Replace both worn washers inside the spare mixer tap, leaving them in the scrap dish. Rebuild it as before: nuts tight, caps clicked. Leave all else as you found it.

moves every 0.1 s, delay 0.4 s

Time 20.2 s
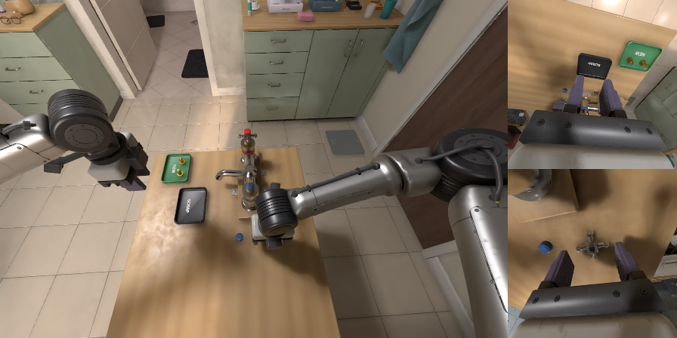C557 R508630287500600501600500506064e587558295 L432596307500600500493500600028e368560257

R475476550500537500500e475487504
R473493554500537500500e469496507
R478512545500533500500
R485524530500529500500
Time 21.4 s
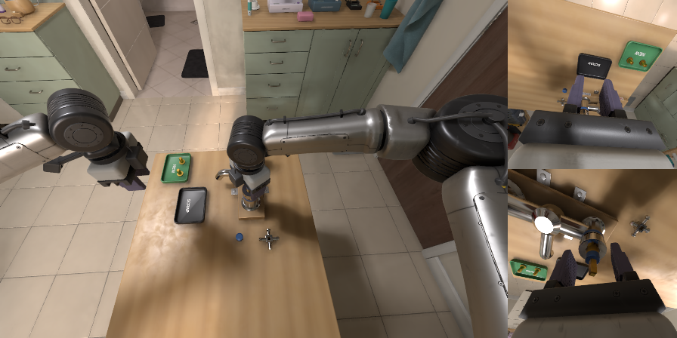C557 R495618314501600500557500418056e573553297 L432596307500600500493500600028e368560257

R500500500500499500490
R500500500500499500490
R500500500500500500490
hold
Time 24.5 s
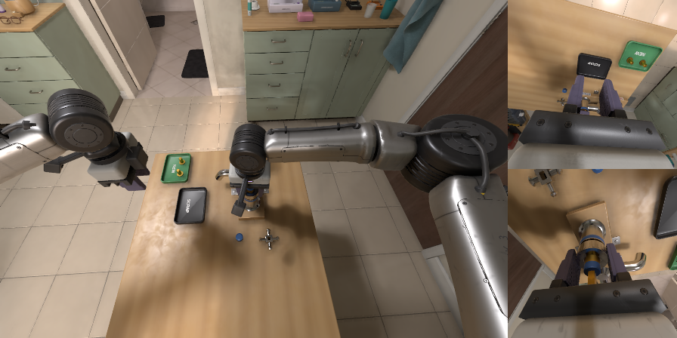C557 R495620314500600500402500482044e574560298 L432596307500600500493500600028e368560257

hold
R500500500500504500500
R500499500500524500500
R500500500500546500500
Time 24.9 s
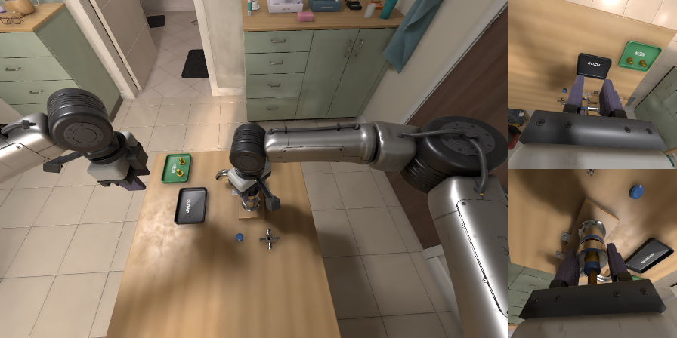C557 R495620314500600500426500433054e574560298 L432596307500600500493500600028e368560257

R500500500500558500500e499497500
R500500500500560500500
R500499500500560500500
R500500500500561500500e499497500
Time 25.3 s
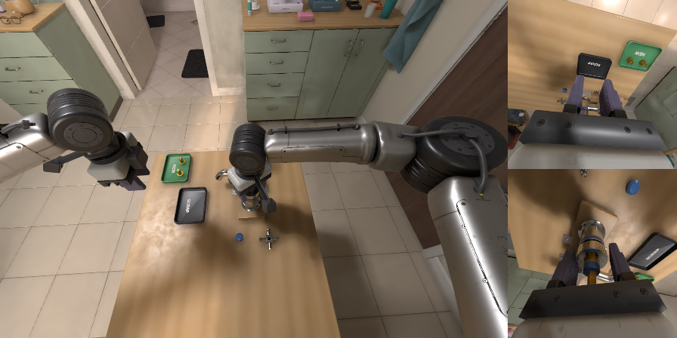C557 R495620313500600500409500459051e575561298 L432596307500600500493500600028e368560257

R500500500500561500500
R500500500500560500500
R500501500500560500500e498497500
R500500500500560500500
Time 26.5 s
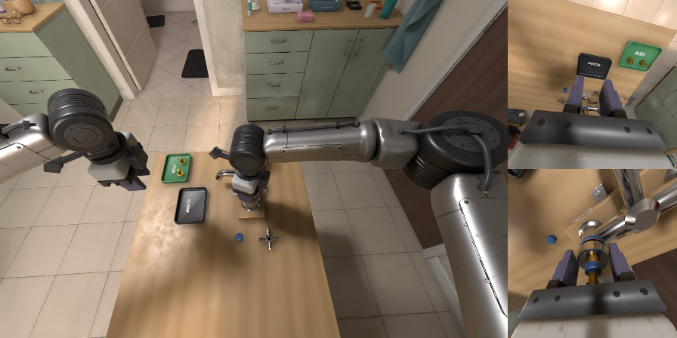C557 R495620313500600500554500584051e574558298 L432596307500600500493500600028e368560257

R500499500500561500500e498496500
R501500500500560500500
R500500500500560500500e500493499
R500500500500556501460
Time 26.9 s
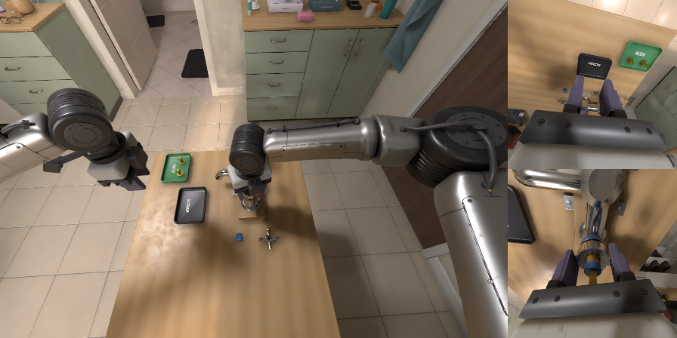C557 R495620314500600501599500514051e573555298 L432596307500600500493500600028e368560257

R500499500500537501460
R500500500500515500460
hold
R500501500500500500460
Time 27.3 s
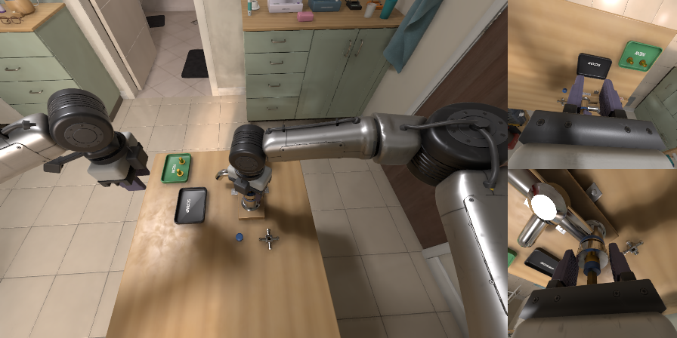C557 R495620313500600500577500436051e573553297 L432596307500600500493500600028e368560257

R500501500500500500490
R500501500500500500490
R500501500500499500490
hold
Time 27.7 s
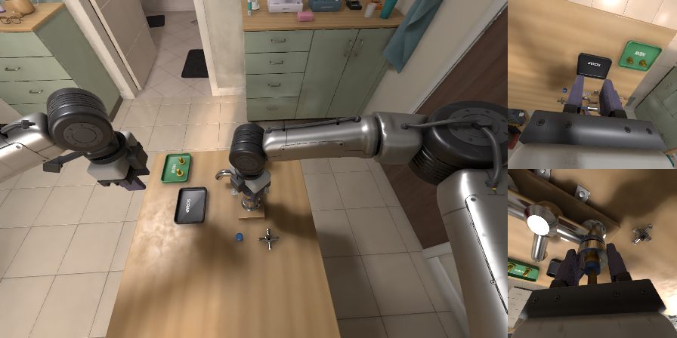C557 R495620314500600500567500426044e573553297 L432596307500600500493500600028e368560257

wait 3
R500500500500476500500
R500500500500451500500e502502500
R500500500500438500500
R500500500500438500500
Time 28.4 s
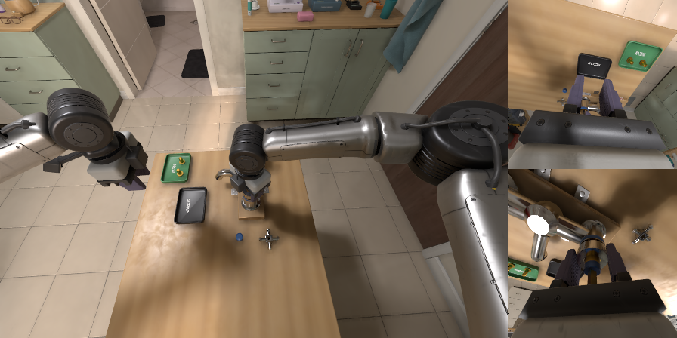C557 R495620314500600500568500426044e573553297 L432596307500600500493500600028e368560257

R500500500500438500500e499505501
R500500500500438500500
R500500500500437500500
R499500500500437500500e501503500
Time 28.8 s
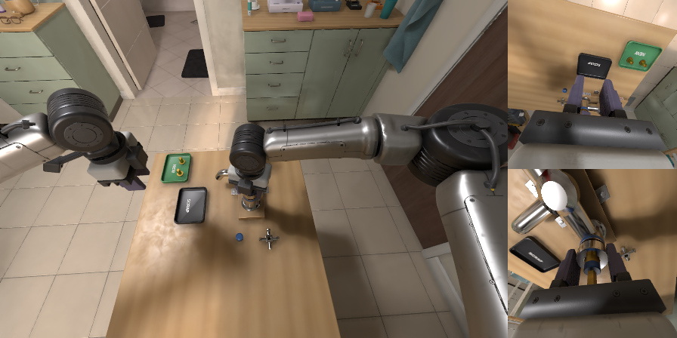C557 R495620314500600500600500494044e574555297 L432596307500600500493500600028e368560257

R499500500500437500500
R499500500500438500500
R499500500500438500500e501502500
R499500500500437500500
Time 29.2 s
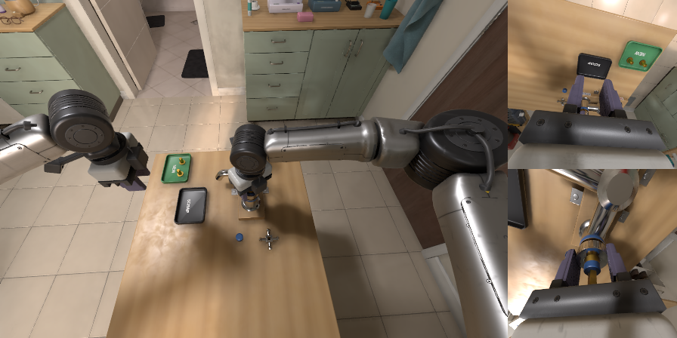C557 R495620314500600500568500573044e574557298 L432596307500600500493500600028e368560257

R499500499500437500500
R499500499500438500500e501502500
R499500499500438500500
R499500499500437500500
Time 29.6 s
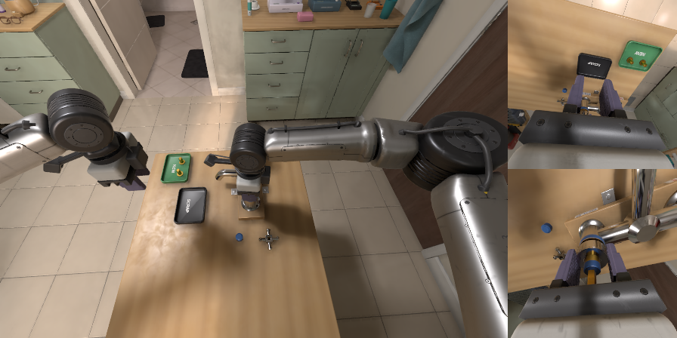C557 R495620314500600500486500599044e574558298 L432596307500600500493500600028e368560257

R499500499500437500500e501503500
R499500499500437500500
R499500499500437500500e500500500
R499500499500438500500
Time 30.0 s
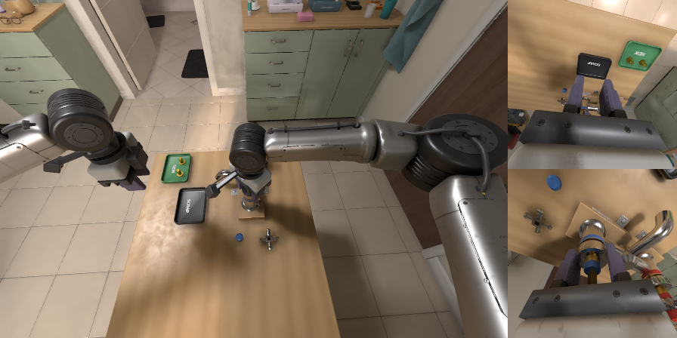C557 R495620314500600500415500552044e574560298 L432596307500600500493500600028e368560257

R500500499500438500500
R500500499500441500510e500500500
R500500499500462500507
R500500499500485500500
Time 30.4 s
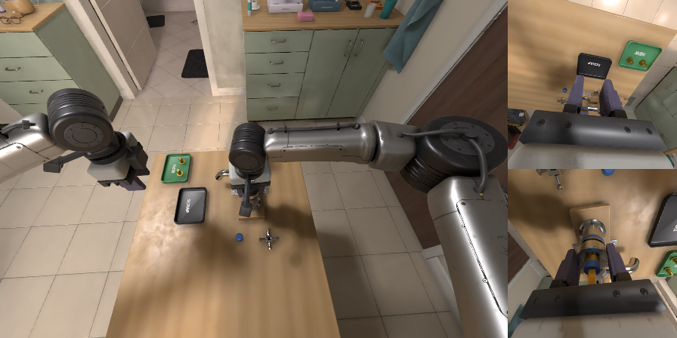C557 R495620314500600500406500467044e574561298 L432596307500600500493500600028e368560257

hold
hold
R500500500500500500500
R500500501500504500500
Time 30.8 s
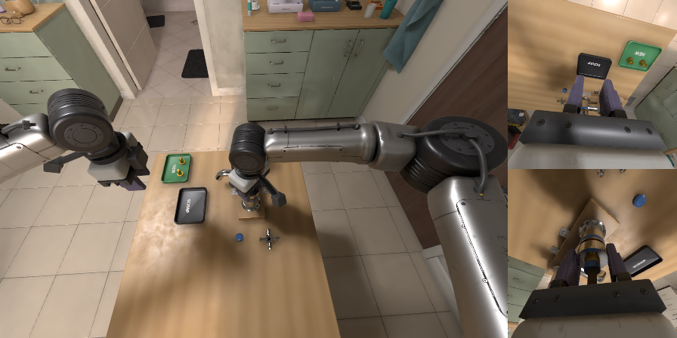C557 R495620314500600500437500422044e574561298 L432596307500600500493500600028e368560257

R500500500500524500500
R500500500500546500500
R500500500500557500500e499498500
R500500500500560500500
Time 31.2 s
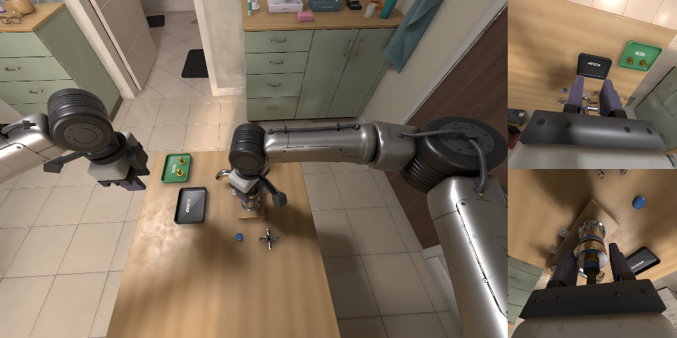C557 R495620314500600500436500423051e574561298 L432596307500600500493500600028e368560257

R500500500500560500500
R500500500500560500500e499497500
R500500500500560500500
R500500500500561500500e499496500
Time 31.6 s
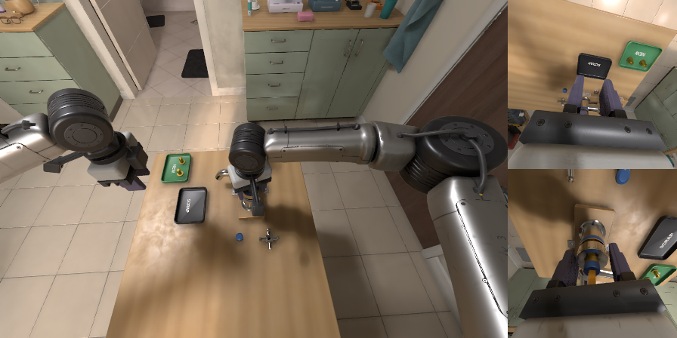C557 R495619314500600500401500485051e574560298 L432596307500600500493500600028e368560257

R500501500500561500500
R500500500500560500500e498496500
R500500500500560500500
R500500500500560500500
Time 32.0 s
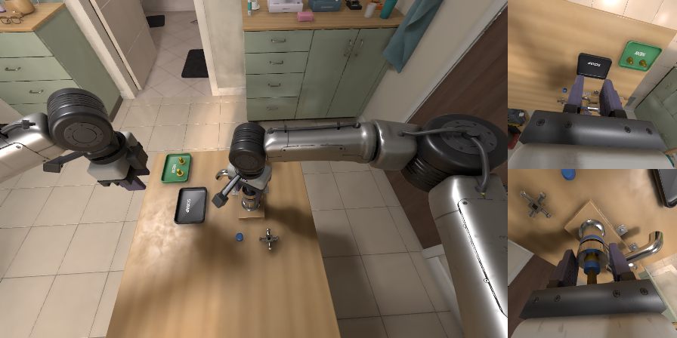C557 R495620314500600500424500565051e574560298 L432596307500600500493500600028e368560257

R500500500500560500500e498496500
R500500500500560500500
R500499500500561500500
R500500500500561500500e498496500
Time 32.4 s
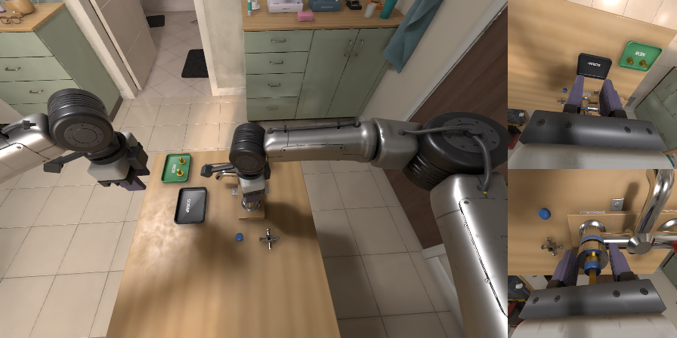C557 R495620314500600500499500600051e574558298 L432596307500600500493500600028e368560257

R500500500500561500500
R500500500500560500500e498495500
R500500500500560500500
R500500500500560500500e500493499
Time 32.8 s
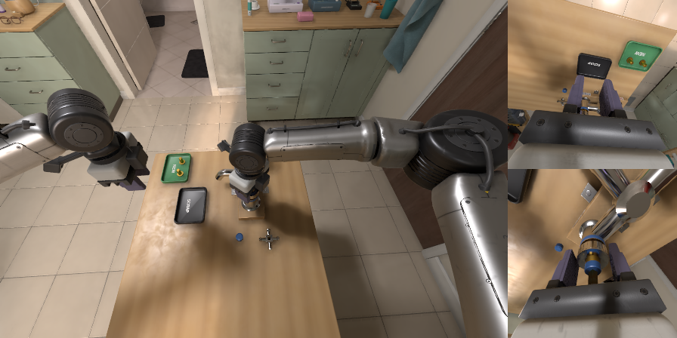C557 R495620314500600500575500566051e574557298 L432596307500600500493500600028e368560257

R500500500500560500500
R500499500500556500460
R500500500500537500460
R500501500500515500460
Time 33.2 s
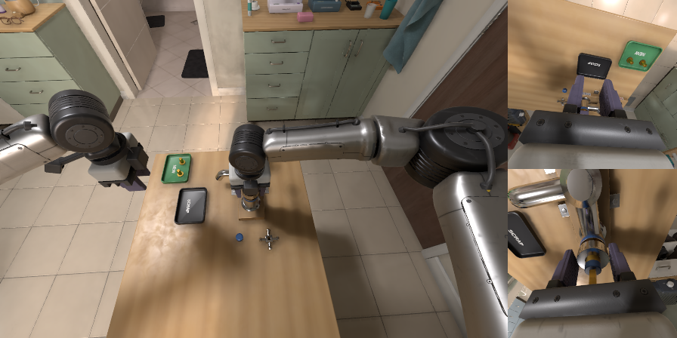C557 R495620314500600500599500487051e573555297 L432596307500600500493500600028e368560257

R500501500500503500460
R500500500500500500490
R500500500500499500490
R500500500500499500490
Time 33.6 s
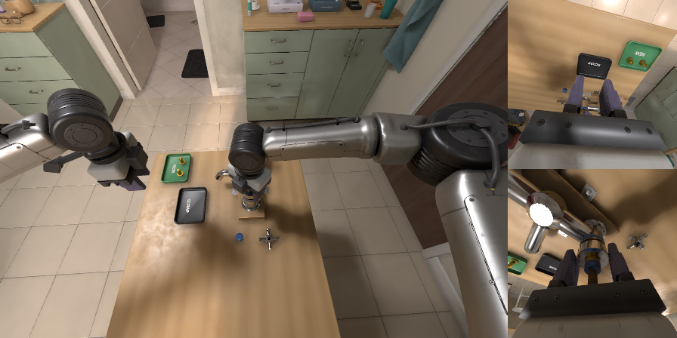C557 R495620314500600500578500437045e573554297 L432596307500600500493500600028e368560257

hold
hold
hold
hold
hold
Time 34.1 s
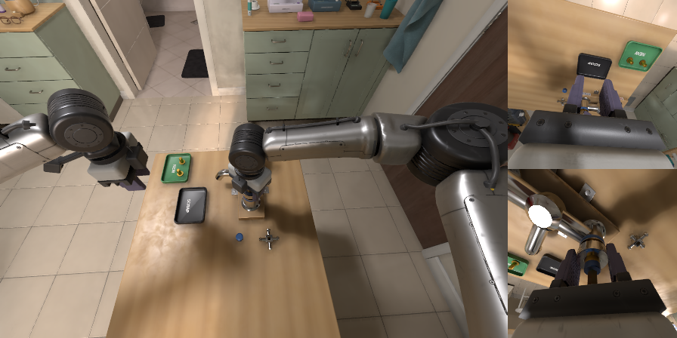C557 R495620314500600500578500438044e573554297 L432596307500600500493500600028e368560257

R500500500500476501500e500500500
R500500500500451501500
R500500500500438500500
R500500500500438500500e503504500
R500500500500438501500
R500500500500438500500
R499500500500437500500e501502500
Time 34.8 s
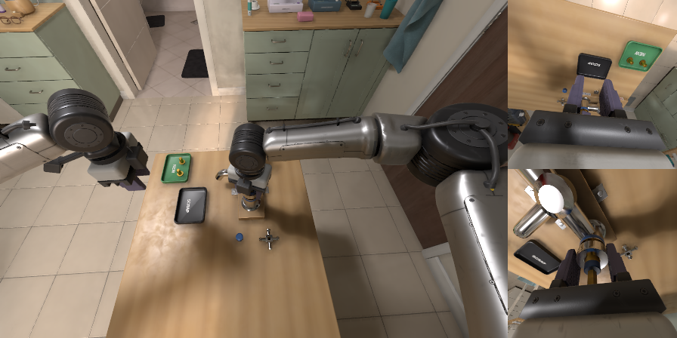C557 R495620314500600500599500488044e573555297 L432596307500600500493500600028e368560257

R499500500500437500500
R499500500500437500500
R499500500500438500500e502503500
R499500500500438500500
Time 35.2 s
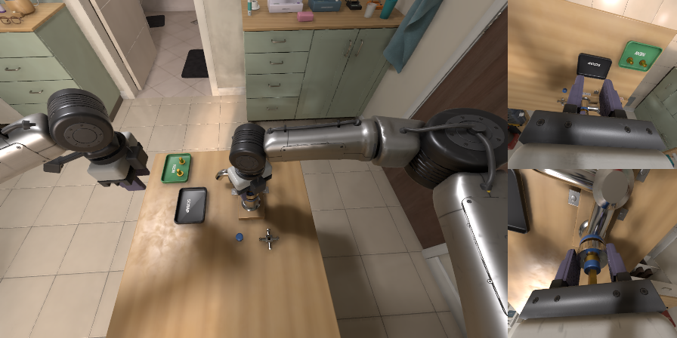C557 R495620314500600500573500569044e574557298 L432596307500600500493500600028e368560257

R499500499500437500500
R499500499500437500500e501502500
R499500499500437500500
R499500499500438500500
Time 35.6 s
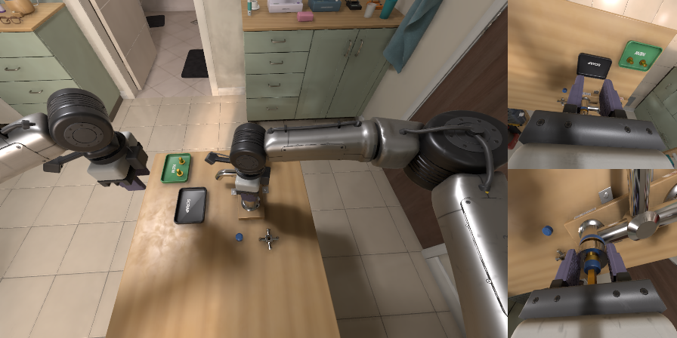C557 R495620314500600500493500600044e574558298 L432596307500600500493500600028e368560257

R499500499500438500500e501503500
R499500499500437500500
R499500499500437500500
R499500499500438500500e500500500
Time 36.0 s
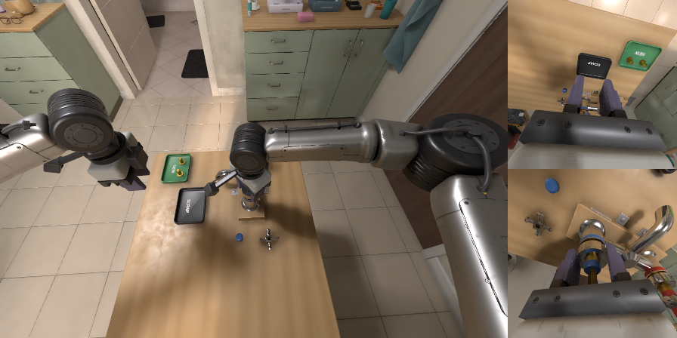C557 R495620314500600500418500558044e574560298 L432596307500600500493500600028e368560257

R500500499500438500500
R500500499500437500500
R500500499500441500510e501503500
R500500499500462500507
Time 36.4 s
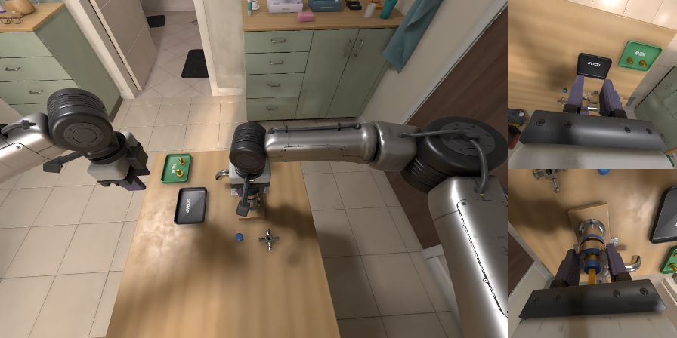C557 R495619314500600500404500473044e575561298 L432596307500600500493500600028e368560257

hold
R500500499500497500500
R500500500500504500500
R500500501500524500500
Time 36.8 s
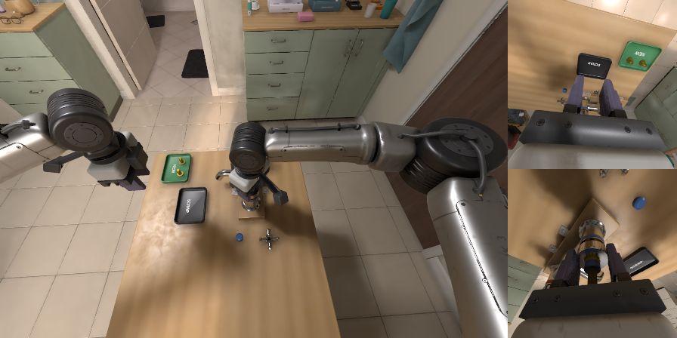C557 R495619314500600500449500414048e575561298 L432596307500600500493500600028e368560257

R500500501500547500500e499497500
R500500500500559500500
R500500500500561500500
R500500500500561500500e499497500
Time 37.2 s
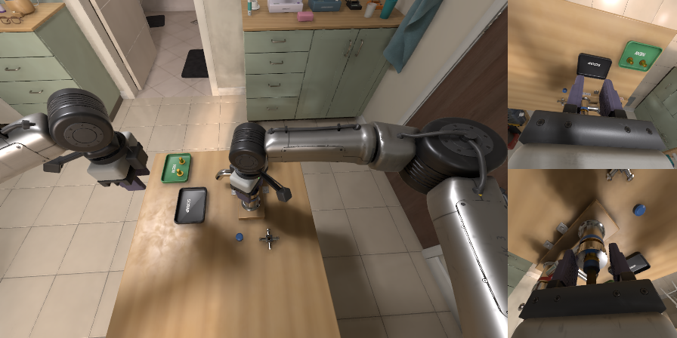C557 R495619314500600500440500420051e575561298 L432596307500600500493500600028e368560257

R500500500500562500500
R500499500500562500500
R500500500500562500500e498496500
R500500500500561500500
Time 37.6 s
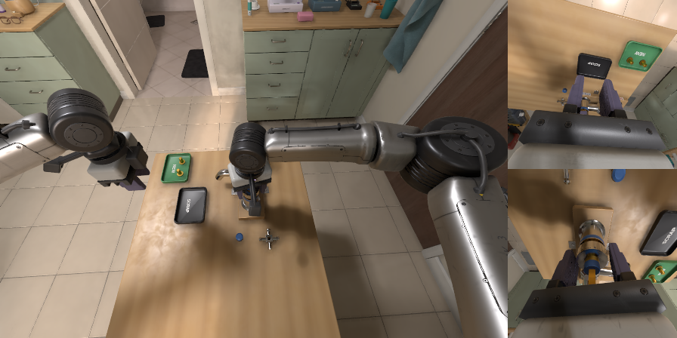C557 R495619314500600500400500492051e575560298 L432596307500600500493500600028e368560257

R500500500500561500500
R500500499499562500500e499497500
R500500500499562500500
R500500500500561500500
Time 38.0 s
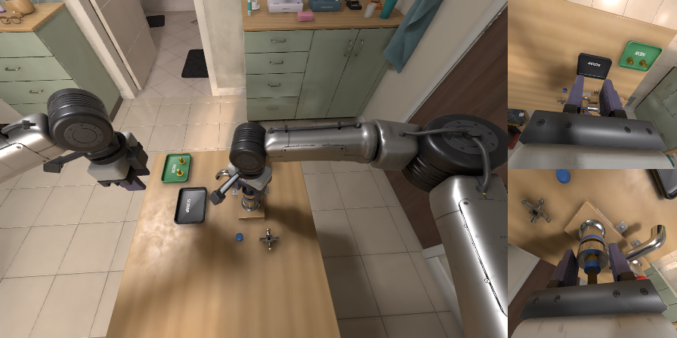C557 R495619314500600500430499571051e574559298 L432596307500600500493500600028e368560257

R500500500500561500500e498497500
R500500500500561500500
R500500500500562500500e497495500
R500500500500562500500
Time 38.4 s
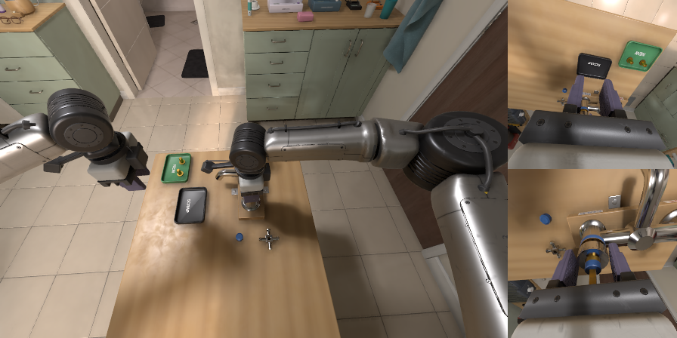C557 R495619314500600500510500600051e574558298 L432596307500600500493500600028e368560257

R500500500500561500500e497495500
R500500500499561500500
R500500500500562500500e500493499
R500500500500562500500
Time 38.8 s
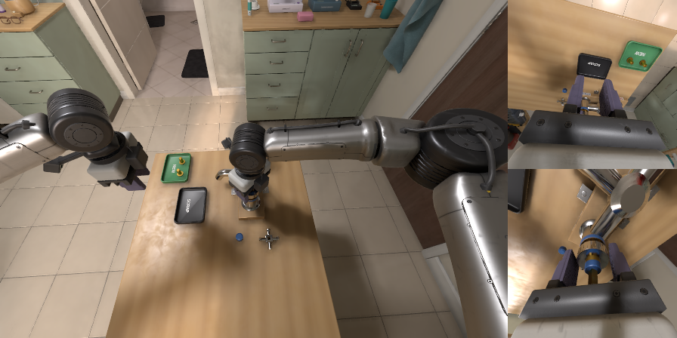C557 R495619313500600500583500556051e574556297 L432596307500600500493500600028e368560257

R500500500500561500500
R500500500500561500500e500494499
R500499500500557500460
R500499500500538500460
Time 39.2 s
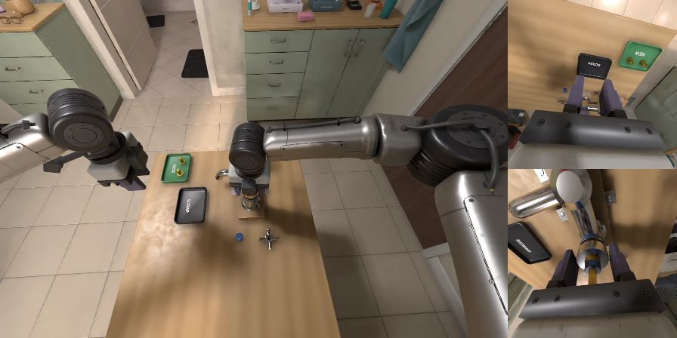C557 R495619313500600500596500473051e573554297 L432596307500600500493500600028e368560257

R500500500500515500460
hold
R500500500500500500460
R500500500500500500490
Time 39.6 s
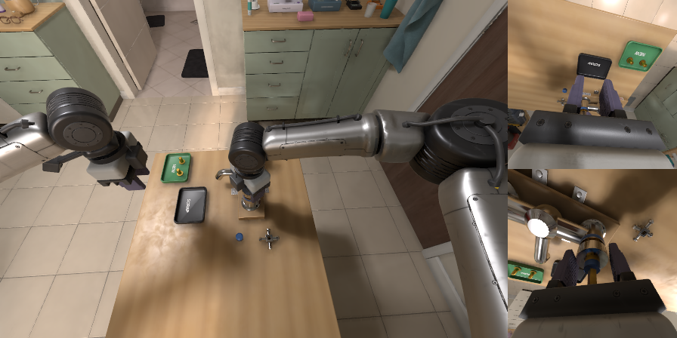C557 R495619313500600500553500415051e573552297 L432596307500600500493500600028e368560257

R500500500500500500490
R500500500500500500490
hold
hold
hold
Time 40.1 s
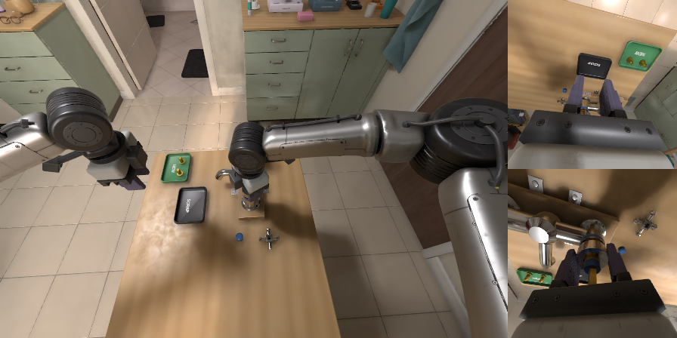C557 R495619314500600500551500414045e573552297 L432596307500600500493500600028e368560257

hold
R500500500500475500500
R500500500500451500500e503502500
R500500500500439500500
R500500500500438500500
R500500500500437500500e503504500
R500500500500437500500
R500499500500438500500
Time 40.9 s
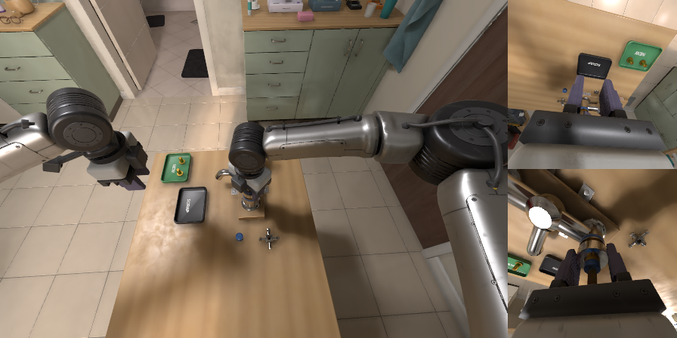C557 R495619313500600500588500452045e573554297 L432596307500600500493500600028e368560257

R499499500500438500500e502503500
R499499500500438500500
R499499500500437500500
R499499500500437500500e501502500
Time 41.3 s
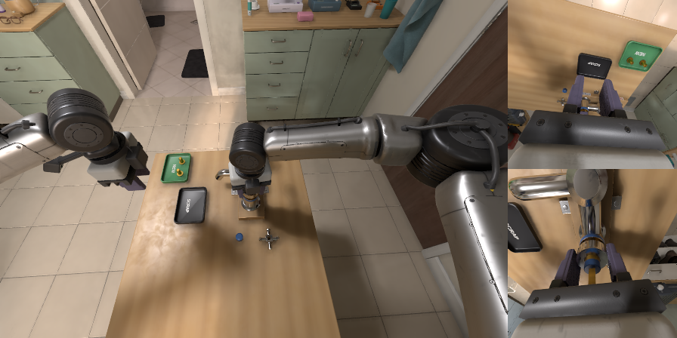C557 R495619313500600500592500538045e574556297 L432596307500600500493500600028e368560257

R499499500500437500500
R499499500500438500500
R499499499500438500500e501501500
R499499499500437500500
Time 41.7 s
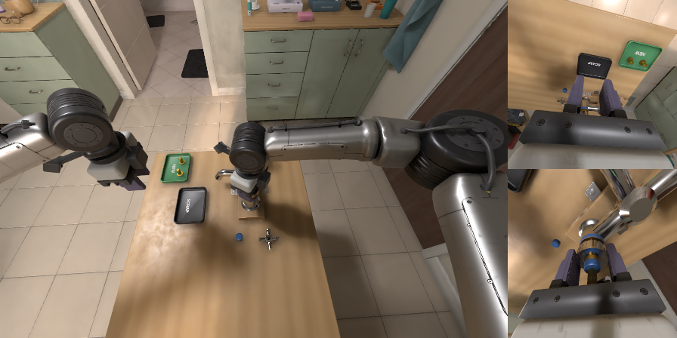C557 R495619314500600500529500596045e574557298 L432596307500600500493500600028e368560257

R499499499500437500500
R499498499500437500500e501502500
R499498499500438500500
R499498499500438500500
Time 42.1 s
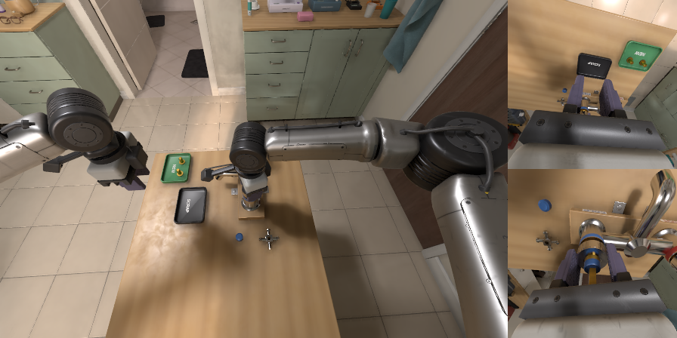C557 R495619314500600500444500583045e574558298 L432596308500600500493500600028e368560257

R499498498500437500500e500500500
R499498498500437500500
R500498498500441500500
R500500499499462500500
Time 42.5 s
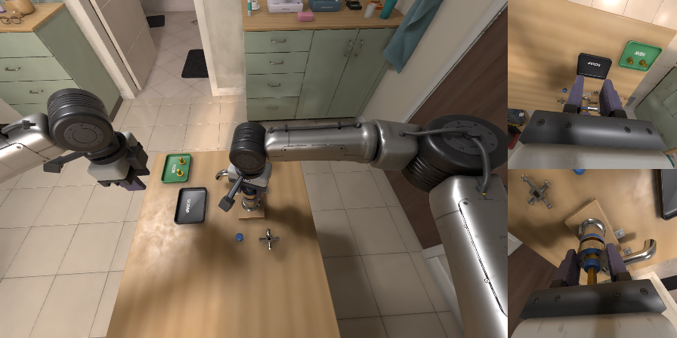C557 R495619314500600500400500510045e575560298 L432596307500600500493500600028e368560257

R500500499499485500500
hold
hold
hold
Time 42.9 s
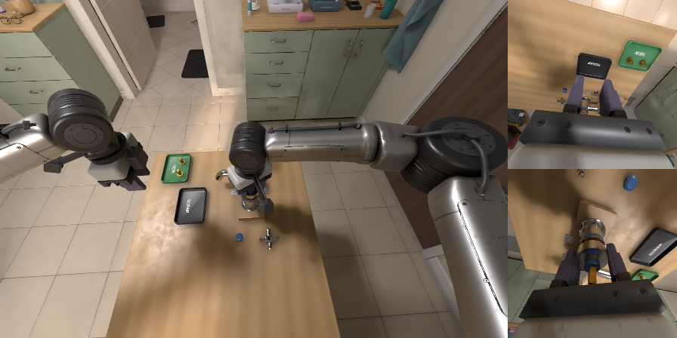C557 R495619314500600500421500438044e575561298 L432596307500600500493500600028e368560257

R500501500500500500510
R500501500500500500506
hold
hold
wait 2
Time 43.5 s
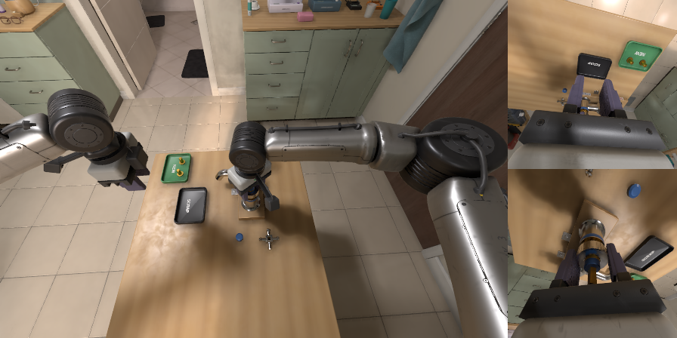C557 R495619314500600500423500436044e575561298 L432596307500600500493500600028e368560257

hold
R500497500
R500493500
R500491500
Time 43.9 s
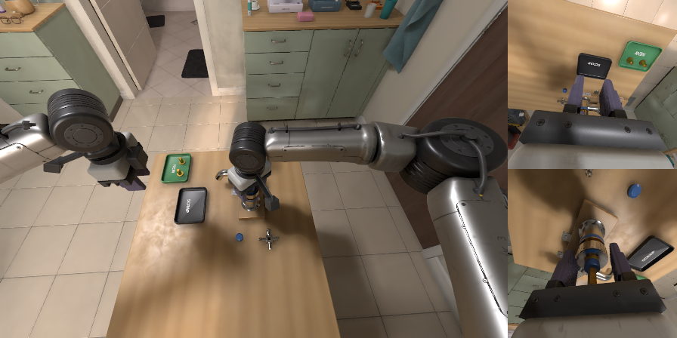C557 R495619314500600500423500437050e575561298 L432596307500600500493500600028e368560257

R500491500
hold
R500498500
hold
